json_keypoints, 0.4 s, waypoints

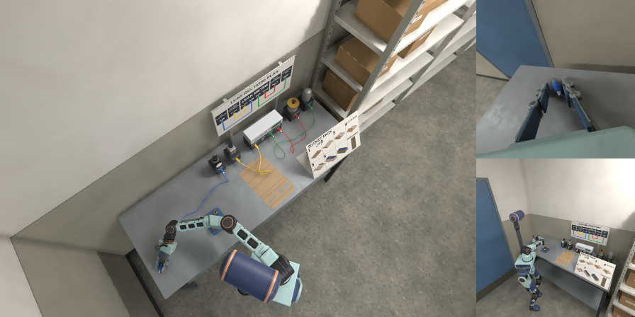R -157 678 903, -82 11 -56, 13 99 -1, 32. Base. Camera -28 107 2737, 34 17 -92, 31 -95 -6
{"arm": {"points": [-58.6, 665.4, 970.6, -160.5, 652.6, 903.4, -153.6, 703.7, 903.0]}, "base": [0.0, 0.0, 0.000]}

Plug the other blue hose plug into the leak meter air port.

{"arm": {"points": [-58.5, 665.5, 970.9, -158.3, 668.4, 903.5, -155.6, 688.2, 903.4]}, "base": [0.1, 0.0, 0.000]}
